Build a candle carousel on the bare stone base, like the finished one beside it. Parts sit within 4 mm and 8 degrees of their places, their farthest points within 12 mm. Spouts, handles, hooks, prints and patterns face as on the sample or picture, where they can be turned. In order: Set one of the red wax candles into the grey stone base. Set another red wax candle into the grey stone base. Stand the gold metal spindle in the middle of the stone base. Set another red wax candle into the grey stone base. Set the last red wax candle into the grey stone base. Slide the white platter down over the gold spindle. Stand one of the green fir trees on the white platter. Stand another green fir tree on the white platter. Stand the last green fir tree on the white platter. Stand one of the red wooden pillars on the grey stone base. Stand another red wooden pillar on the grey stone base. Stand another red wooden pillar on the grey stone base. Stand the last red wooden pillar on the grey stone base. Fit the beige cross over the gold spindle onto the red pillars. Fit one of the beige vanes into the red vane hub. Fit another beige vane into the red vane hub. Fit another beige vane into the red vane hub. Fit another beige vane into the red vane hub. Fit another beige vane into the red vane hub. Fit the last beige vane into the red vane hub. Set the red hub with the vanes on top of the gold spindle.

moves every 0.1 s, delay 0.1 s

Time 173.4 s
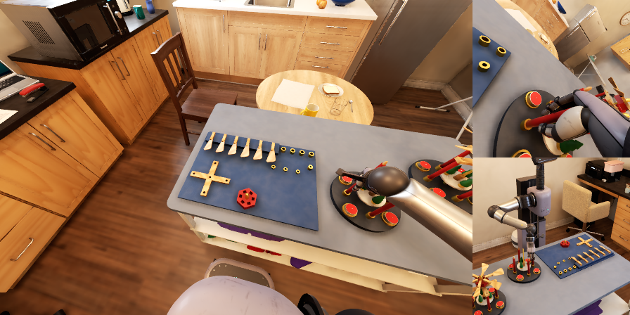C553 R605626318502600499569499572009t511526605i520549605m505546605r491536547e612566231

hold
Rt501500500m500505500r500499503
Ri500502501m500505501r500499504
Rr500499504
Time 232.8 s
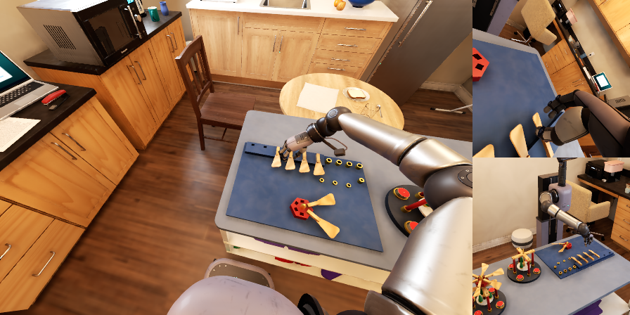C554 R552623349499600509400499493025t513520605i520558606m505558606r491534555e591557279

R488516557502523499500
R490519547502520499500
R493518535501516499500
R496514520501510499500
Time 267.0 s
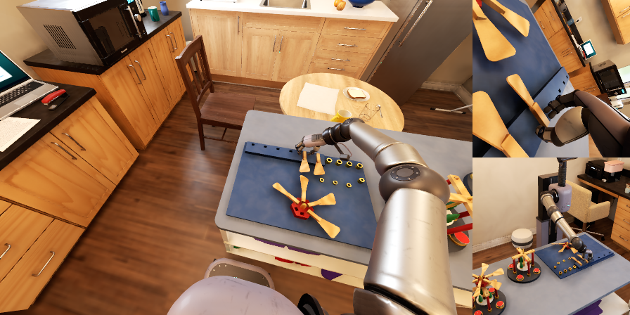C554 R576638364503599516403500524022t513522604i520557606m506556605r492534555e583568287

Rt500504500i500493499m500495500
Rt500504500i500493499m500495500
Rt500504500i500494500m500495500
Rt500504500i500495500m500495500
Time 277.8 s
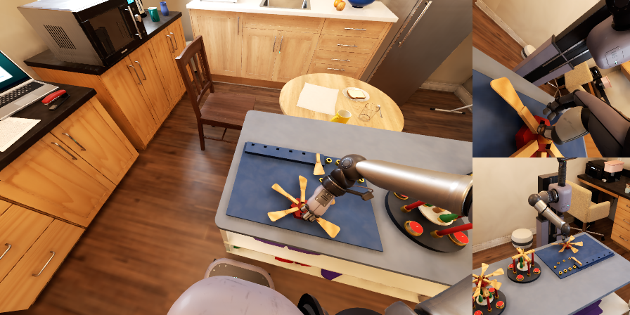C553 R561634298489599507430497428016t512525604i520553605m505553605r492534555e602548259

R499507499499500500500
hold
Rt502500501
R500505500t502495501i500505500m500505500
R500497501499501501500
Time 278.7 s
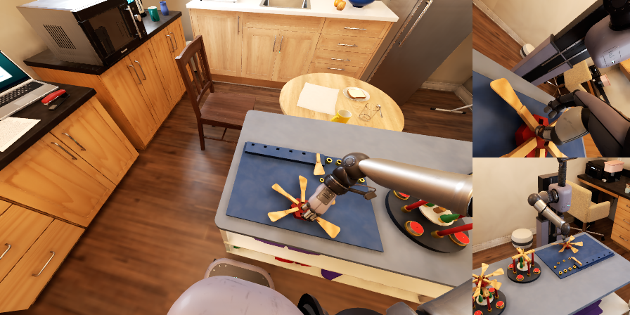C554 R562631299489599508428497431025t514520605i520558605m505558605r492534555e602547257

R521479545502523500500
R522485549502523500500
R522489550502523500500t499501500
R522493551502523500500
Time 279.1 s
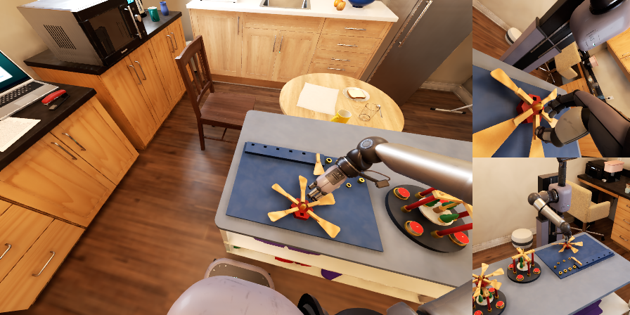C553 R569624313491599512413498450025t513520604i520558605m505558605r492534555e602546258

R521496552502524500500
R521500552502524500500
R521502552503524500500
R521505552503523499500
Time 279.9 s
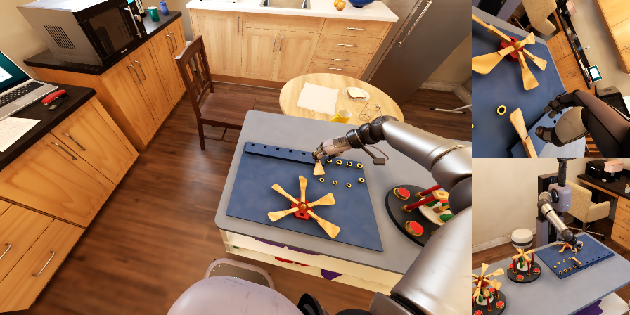C554 R584625348499598519400499502025t513521604i520558605m505558605r492534555e594555275

R511516531502516499500
R506511518502510499500
hold
R500501502
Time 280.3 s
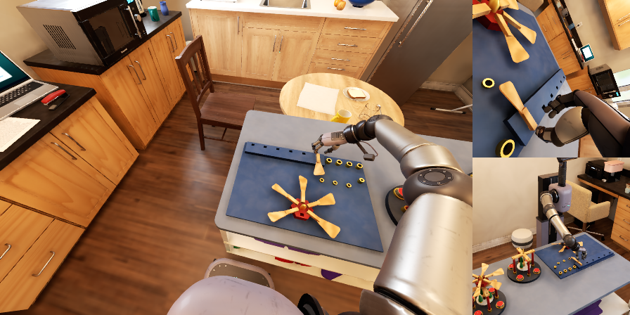C554 R589630360504598520402499522025t513521604i520558605m505558605r492534555e588564282

hold
hold
hold
hold
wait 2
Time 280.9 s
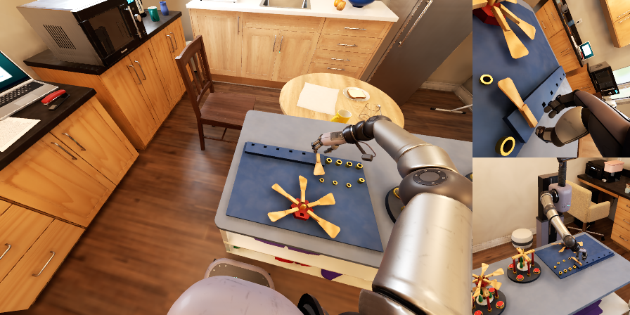C554 R590631360504598521403499523025t513521604i520558605m505558605r492534555e588564283

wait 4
R500507498
R500515498499501499500
R499521498
R498519499
R499513499
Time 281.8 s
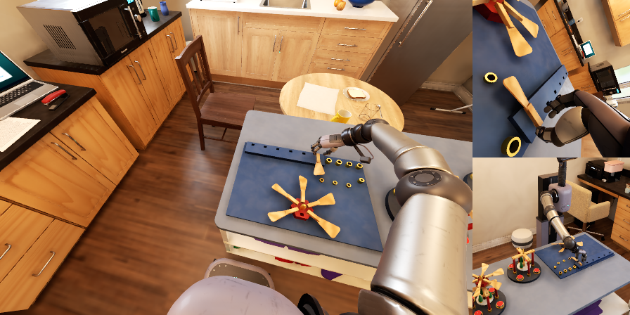C554 R590635360505598520403500524025t513521604i520558605m505558605r492534555e587567283

R499506499
hold
Rt500504500i500496500m500496500
Rt500505500i500495500m500495500
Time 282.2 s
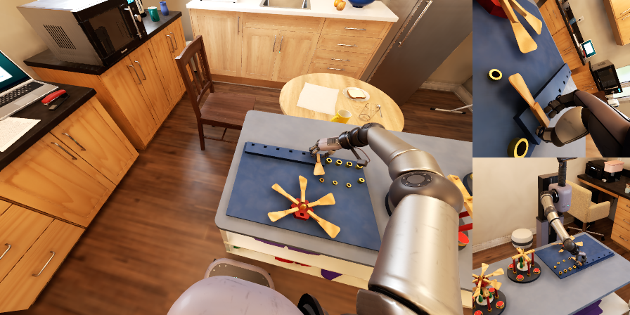C554 R590638360505598520403500524025t513521604i520558605m505558605r492534555e587569284

Rm500495500
Rt500504500i500494500m500495500
Rt500504500i500494500m500495500
Rt500504500i500494500m500495500
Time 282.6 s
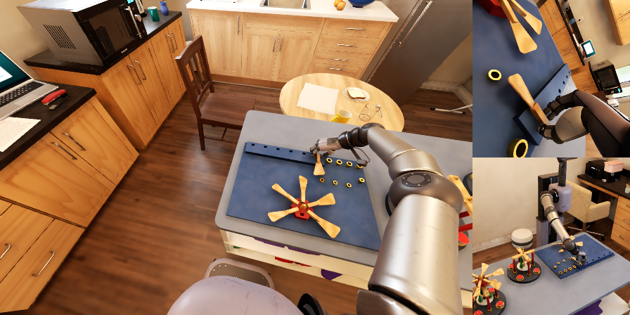C553 R590638360505598520403500524015t513526604i520554606m505553605r492534555e587569284

Rt500504500i500493500m500495500
Rt500499500i500493500m500499500
Rt500501499i500495499m500498499
Rt500508498i499495498m500496498
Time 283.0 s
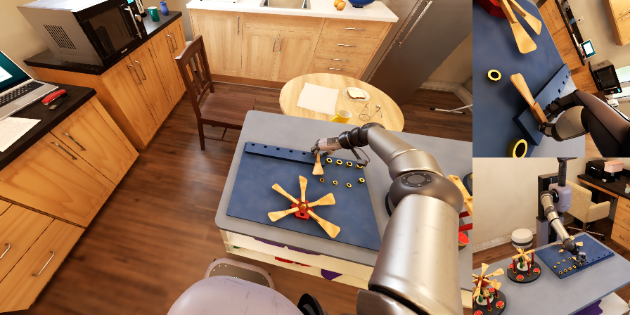C553 R590638360505598520403500524009t513527605i520550607m505549606r492534555e587569284

Rt501516495i499494497m499493497r500500498
Rt502520493i498492496m499491496
Rr500500497
Ri498490497
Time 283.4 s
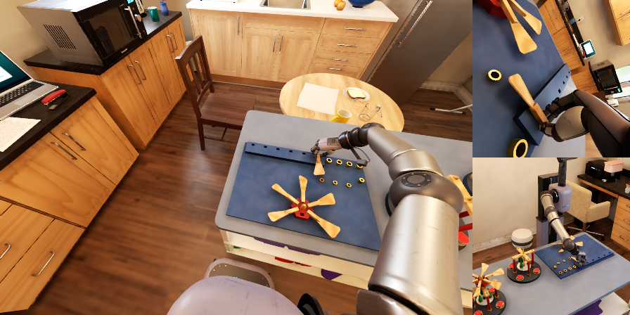C553 R590638360505598520403500524007t512529604i520549606m505549606r492534554e587569284

Rt502517494i498490497r500500498
Rr500500498
hold
Rr500500498
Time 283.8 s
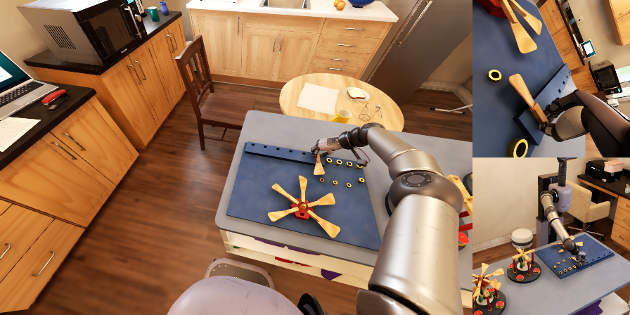C553 R590638360505598520403500524007t513529604i520548606m505548605r492534551e587569284

hold
Rr500501498
hold
hold
R499499500500500500500r500501498
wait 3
Rt501511497i499494498m500495498
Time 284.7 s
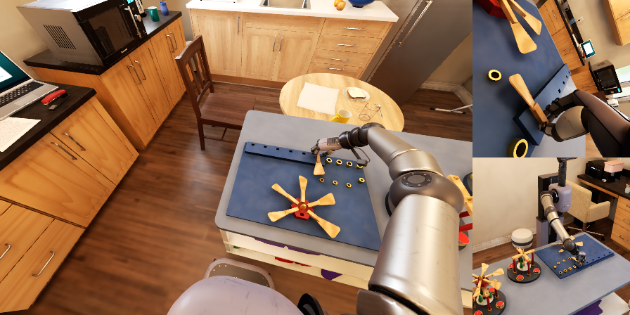C554 R590638360505598520403500524007t513529604i520548606m505548605r492535547e587569284

Rt500502500i500499500m500499500
Rt500499500i500501500m500501500
Rt500498500i500503500m500503500
Rt500497500i500504500m500503500
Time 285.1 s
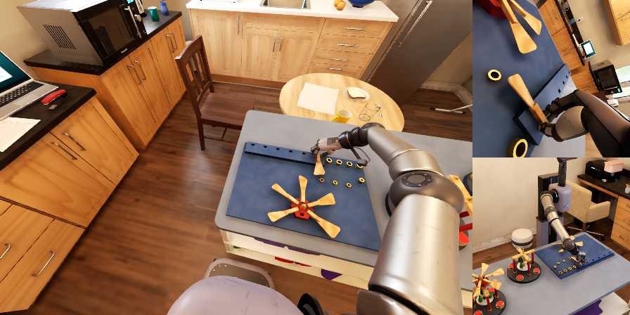C554 R590638360505598520403500524010t512527605i520549606m505550606r492535547e587569284

hold
Rt500499500
Rt500501500i500502500
R499500500499500500500
R500500500495500501500
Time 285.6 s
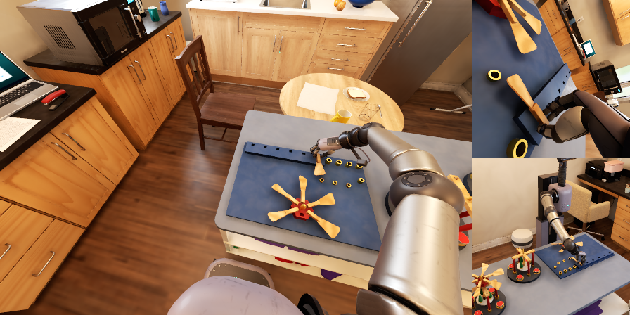C554 R590638360505598520403500524014t512525605i520552606m505552606r492535547e587569284

R501501501492500501500
R500500501491500502500
R499500500i499500500
R498500499
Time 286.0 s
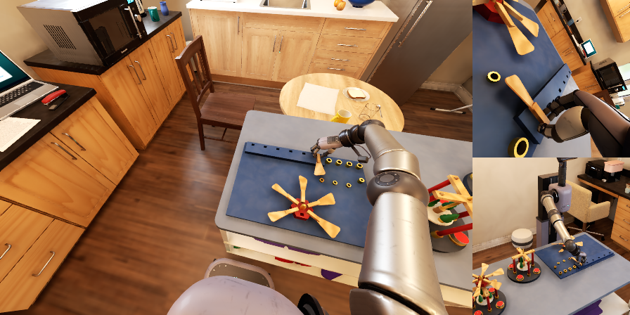C554 R590638360503599512403500524014t512526605i520553606m505552606r492535547e581575288

R498500498499500500500e494510503
hold
R499500499
Rt500507499i501494499m500494499r500498509
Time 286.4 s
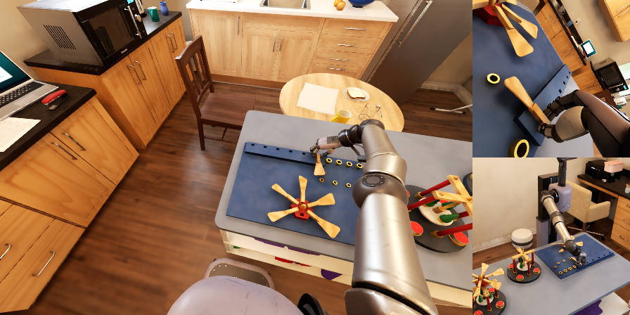C554 R590638360502599510403500524014t512526605i519553606m505552606r492535547e577580290

hold
Rt500506500i501494500m500494500
Rt501504499i500499500m500498499
Rt501511496i499497498m500495497r500501499
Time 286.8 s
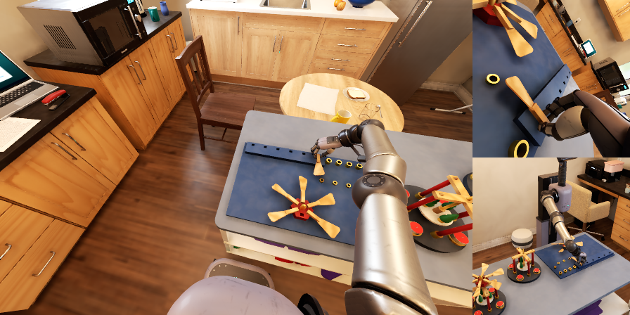C554 R590638360502599510403500524009t512528605i520549606m505549607r492533555e577580290

Rt502517493i498494497m500493495r500500497
Rt502518493i498492497m499492496
Rt502518493m499491496r500500498
Rt502517494r500500498
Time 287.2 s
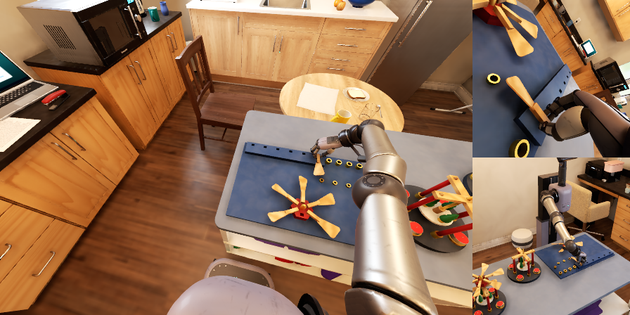C554 R590638360502599510403500524007t512530604i519549605m505549605r492534553e577580290

R499499500r500500498
Rr500500498
hold
Rr500500498
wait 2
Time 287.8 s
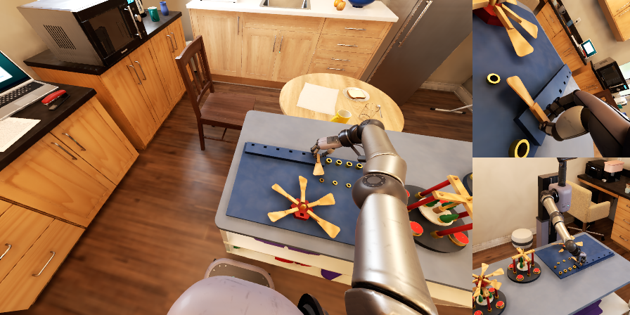C554 R590638360502599510403500524007t512530604i519549605m505549606r492534549e577580290

Rr500501498
R499496500
R499488500e510486497
R499482497e522474491
R496480491i499491497r500501499
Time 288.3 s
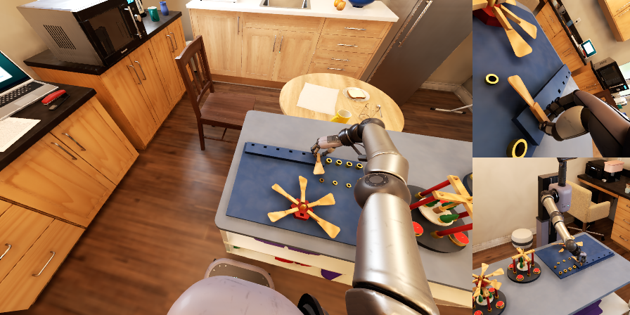C554 R590637360503599510403500524007t513530604i519549605m505549606r492535548e578579289

R491482482500500500500
R485484470499500500500
R480485460
R474484451499500501500
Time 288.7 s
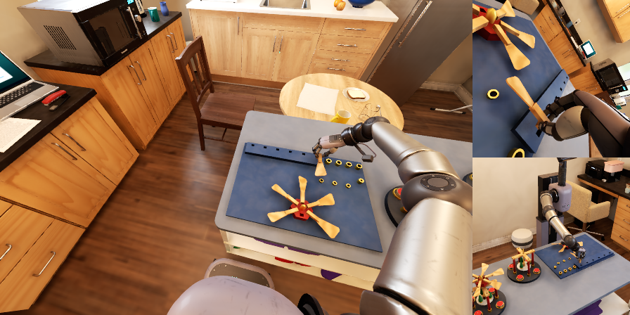C554 R587632354503600509403501524007t513530604i520549605m505549606r492536547e590567281

R469484444
R465483440498499502500
R464484438
R463485438498499502500
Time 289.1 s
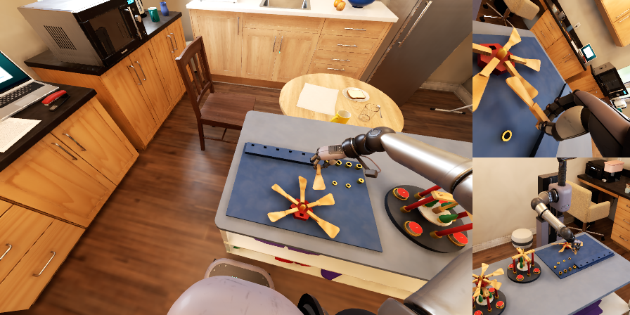C554 R578626337502600509403500525007t513530604i520549605m505549606r492536547e601554264

R463486438498500502500
R463489438
R464494438498500501500
R467503442e510511455
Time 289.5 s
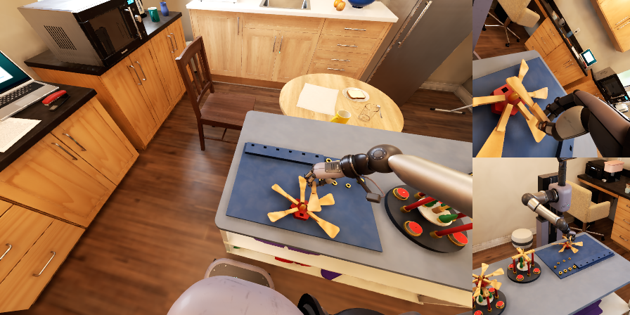C553 R566622316501600508403499525007t513530604i520549605m505549606r492536547e607549247

R473513448e508519463
R481523459e507522472
R490528471e504519485
R496524483e502513494
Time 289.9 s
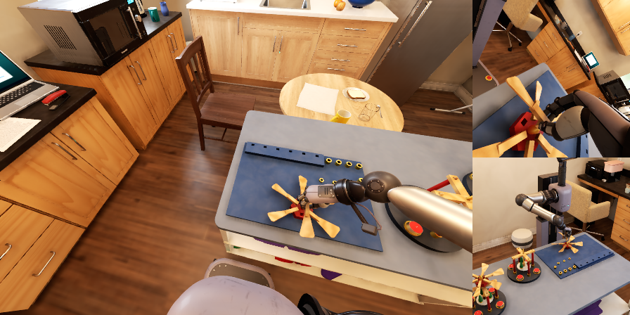C553 R558626300500600507403499525007t513530604i520549605m505549606r492536547e610553234

R499515492e501507498
Re500503500
hold
hold
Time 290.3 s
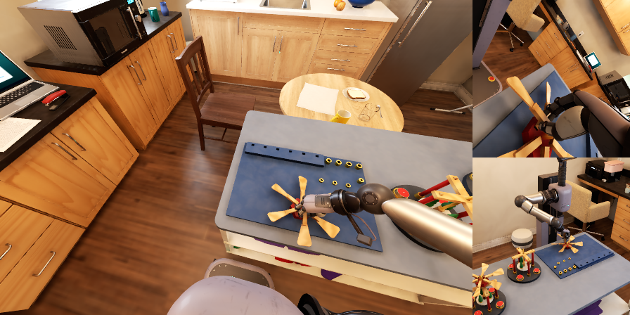C553 R558632297500600506403499525007t513530604i520549605m505549606r492536547e611557231

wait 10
R499500501
hold
hold
hold
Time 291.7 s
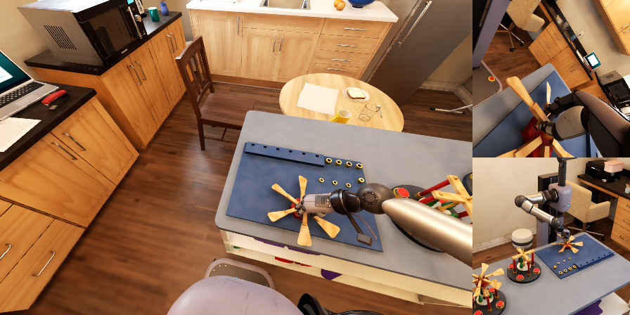C553 R558632297500600506403499525007t513530604i520549605m505549606r492536547e610556232

R499502501499500501500
R499504502499500502500
R499506502
R499506502
